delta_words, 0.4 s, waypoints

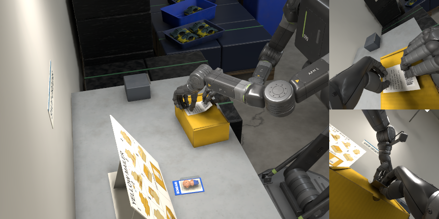R 131 978 1423, -82 53 -22, -51 -85 -15, 0, tips 16 41 123, 21 53 125, 4 53 125, -12 50 121, -28 51 109. L 54 983 1403, 1 100 -2, 58 -2 -82, 15, tips 15 -31 124, 21 -61 125, 4 -61 125, -12 -63 122, -27 -65 109. Base. Camera 1085, -3 58 82, 100 5 0

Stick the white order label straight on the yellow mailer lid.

R up 3 tipaway 0 open 1t500501500i500500500m500499500r500499500l500499500 L right 34 up 1 away 10 cw 3 open 2t500500500i500499500m500498501r500500500l500500500 B500500500
